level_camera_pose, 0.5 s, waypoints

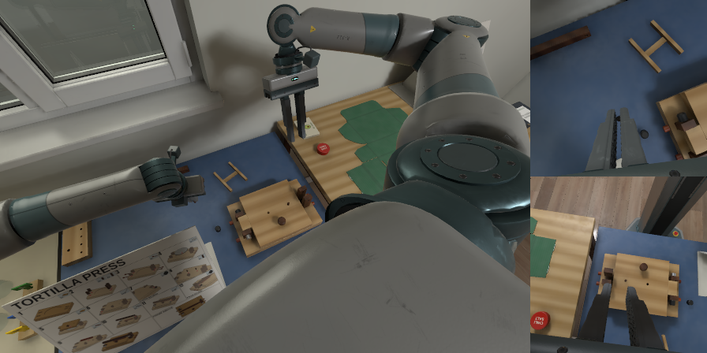R 88 468 438, 18 91 -38, -91 0 -42, 23. L -233 652 337, -5 95 31, 98 -1 18, 7. Base. Head -39 57. Camera 817, 0 84 54, 100 0 0
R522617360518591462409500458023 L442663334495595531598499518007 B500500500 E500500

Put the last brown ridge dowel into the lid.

L491672333502594534600499496000
